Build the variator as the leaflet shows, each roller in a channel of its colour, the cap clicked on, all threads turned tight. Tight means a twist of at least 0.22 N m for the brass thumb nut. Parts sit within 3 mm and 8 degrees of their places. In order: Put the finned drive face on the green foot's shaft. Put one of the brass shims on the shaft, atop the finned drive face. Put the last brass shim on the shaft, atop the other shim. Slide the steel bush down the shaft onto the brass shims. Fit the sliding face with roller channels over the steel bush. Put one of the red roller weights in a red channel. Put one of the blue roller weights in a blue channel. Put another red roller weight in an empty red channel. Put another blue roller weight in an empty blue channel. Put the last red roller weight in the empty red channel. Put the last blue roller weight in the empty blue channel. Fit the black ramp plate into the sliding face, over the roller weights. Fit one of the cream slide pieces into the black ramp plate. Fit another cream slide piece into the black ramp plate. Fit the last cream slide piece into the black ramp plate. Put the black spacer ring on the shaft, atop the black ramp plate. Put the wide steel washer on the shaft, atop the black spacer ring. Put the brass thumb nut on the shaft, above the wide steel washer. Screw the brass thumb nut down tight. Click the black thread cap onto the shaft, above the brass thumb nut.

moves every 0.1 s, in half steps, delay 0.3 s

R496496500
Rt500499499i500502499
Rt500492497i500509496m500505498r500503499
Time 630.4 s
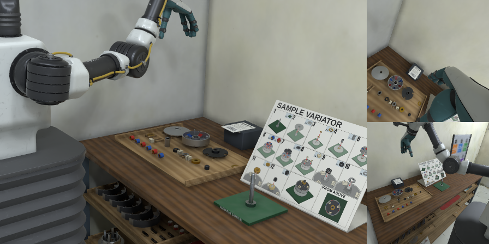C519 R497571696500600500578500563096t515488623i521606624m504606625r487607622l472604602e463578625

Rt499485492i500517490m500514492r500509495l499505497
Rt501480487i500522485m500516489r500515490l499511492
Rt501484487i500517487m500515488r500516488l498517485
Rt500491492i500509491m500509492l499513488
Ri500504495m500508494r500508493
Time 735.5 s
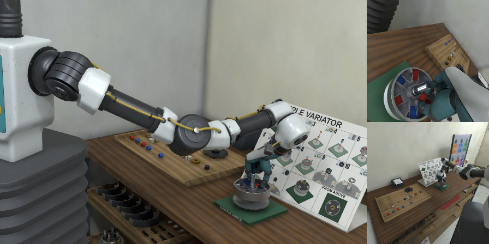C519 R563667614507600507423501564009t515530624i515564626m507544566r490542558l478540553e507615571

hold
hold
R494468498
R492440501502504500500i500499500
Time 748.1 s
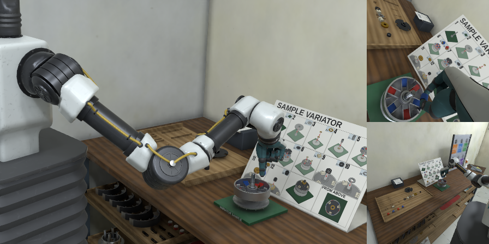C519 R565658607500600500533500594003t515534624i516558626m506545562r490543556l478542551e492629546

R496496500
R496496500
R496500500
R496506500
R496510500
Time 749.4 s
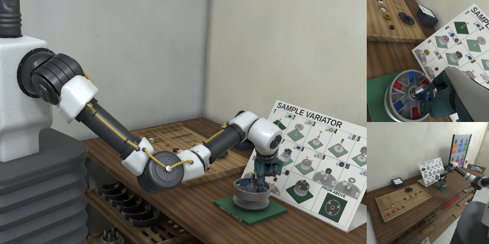C519 R565666607500600500532500595003t515534624i516558626m506545563r490543556l478542551e490631547

R499502510500462496500
R497502508500464496500
R497500508500474498500t500511497i502488496
R496496504500484500500
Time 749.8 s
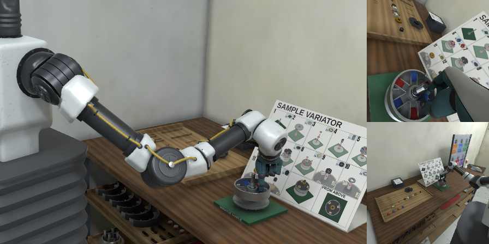C519 R565667608501600500516500599002t516534624i516558626m506545562r490543556l478542551e492629550

hold
hold
hold
hold
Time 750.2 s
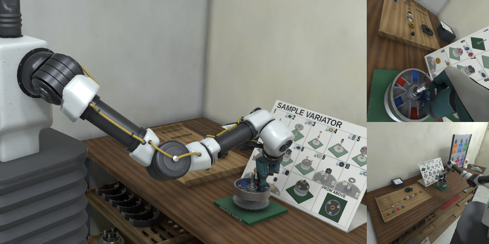C519 R565667609502600500499500600003t515534624i516558626m506545562r490543556l478542551e494627555

hold
R496496498
hold
R498496498
R498496498
hold
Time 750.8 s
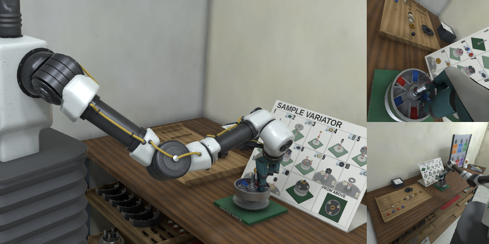C519 R565667609501600500499500600003t515534624i516558626m506545562r490543556l478542551e494626555

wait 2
Rt500506498i501494498
Rt500499500i500499500
Rt500498500i500502500
Rt500496500i500504500
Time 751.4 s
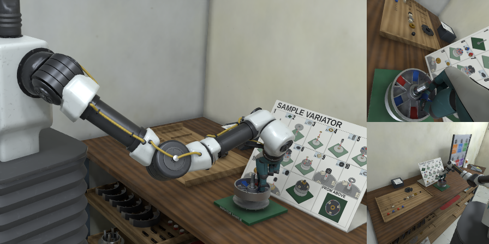C519 R566667609501600500499500600003t515534624i516558626m506545562r490543556l478542551e494626555

Rt500495500i499507499m500500502r500499502l500499501
Rt500495500i499507499m500497504r500496504l501498505
Rt499496500m500499507r500499505l500499503
Rm500500504r500499503l501498503
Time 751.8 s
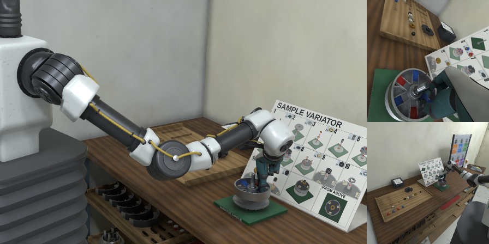C519 R566667609501600500499500600006t515531624i516560626m506545562r490543556l478542551e494626555

Rt500499500i500501500m500501508r500500506l501499505
Rt500506499i500497499m500500505l501499504
Rt501513497i502489498m500500501r500500501l500501501
Rt501516496i502486497m500500497r500500497l500500497
